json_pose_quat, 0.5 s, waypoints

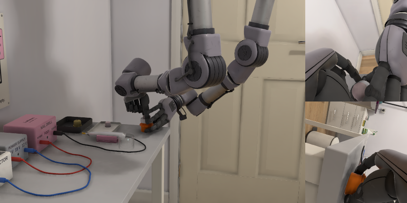R 351 71 17, 55 73 -41, -79 61 4, 68, tips 20 36 125, 24 86 126, 5 153 102, -20 145 97, -43 117 91. L 344 82 48, -10 -19 -98, -88 48 0, 25, tips 14 -17 124, 23 -71 125, 5 -44 73, -11 -40 65, -27 -38 58. Base. Camera -679 1114 455, 67 -70 -23, -72 -69 0
{"right": {"position": [0.351, 0.071, 0.017], "rotation": [0.482, -0.359, 0.758, 0.254], "gripper": 0.068, "thumb": [0.020, 0.036, 0.125], "index": [0.024, 0.086, 0.126], "middle": [0.005, 0.153, 0.102], "ring": [-0.020, 0.145, 0.097], "little": [-0.043, 0.117, 0.091]}, "left": {"position": [0.344, 0.082, 0.048], "rotation": [0.093, 0.506, -0.856, 0.054], "gripper": 0.025, "thumb": [0.014, -0.017, 0.124], "index": [0.023, -0.071, 0.125], "middle": [0.005, -0.044, 0.073], "ring": [-0.011, -0.040, 0.065], "little": [-0.027, -0.038, 0.058]}, "base": [0.000, 0.000, 0.000]}

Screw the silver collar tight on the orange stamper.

{"right": {"position": [0.352, 0.072, 0.017], "rotation": [0.481, -0.357, 0.760, 0.252], "gripper": 0.053, "thumb": [0.022, 0.055, 0.119], "index": [0.022, 0.066, 0.124], "middle": [0.005, 0.152, 0.102]}, "left": {"position": [0.345, 0.077, 0.047], "rotation": [0.104, 0.060, -0.993, 0.005], "gripper": 0.009, "thumb": [0.017, -0.035, 0.121], "index": [0.022, -0.055, 0.121], "middle": [0.005, -0.044, 0.067], "ring": [-0.011, -0.040, 0.059], "little": [-0.027, -0.038, 0.054]}}
